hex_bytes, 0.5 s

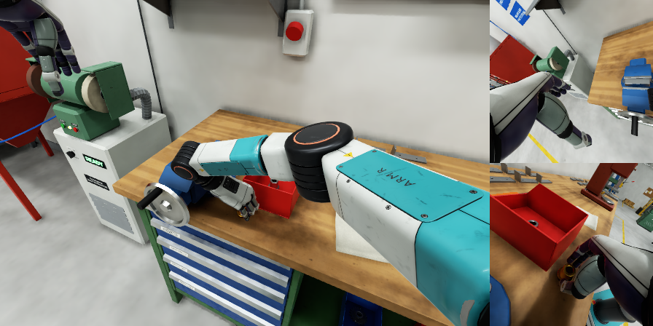R -8 510 493, 8 97 24, 96 -1 -28, 34, tips 15 23 122, 21 72 123, 4 72 123, -12 72 120, -28 75 108. L -316 125 431, 0 100 0, 32 0 -95, 93, tips 15 10 122, 21 -103 119, 4 -105 123, -13 -106 119, -28 -101 98. Camera 1446, 0 59 81, 100 0 0

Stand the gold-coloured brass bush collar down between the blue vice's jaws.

7EF7FC84A800800800C3880283A8018007BF8008007E980280078E80080079C7F8800800800800800800000800800800800800800800800800800800800800800800
